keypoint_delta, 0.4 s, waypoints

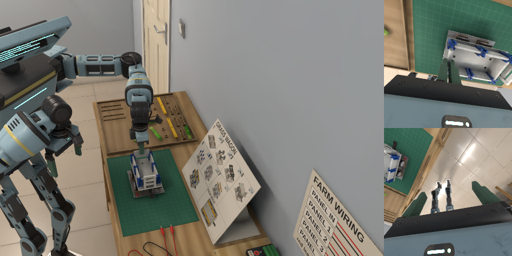R -371 890 999, 0 100 0, -42 0 -91, 110. L -165 1099 1325, 0 100 0, 29 0 -96, 5. Base. Camera 1220, 3 59 81, 100 -5 0

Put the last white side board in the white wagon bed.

R500499500500501500500500500 L500520500498499504501499495 B500500500
